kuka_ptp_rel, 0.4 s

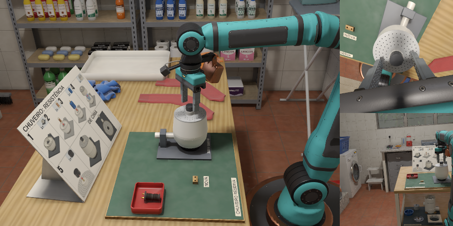R joints 0 -14 108 0 86 150, 509 -2 198, 1 0 -100, 50 -87 0, 60. Camera 564 1036 805, 1 -85 -53, -100 1 -3

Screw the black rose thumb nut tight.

PTP_REL {A1 0.00, A2 0.46, A3 -5.42, A4 0.00, A5 4.97, A6 0.00}
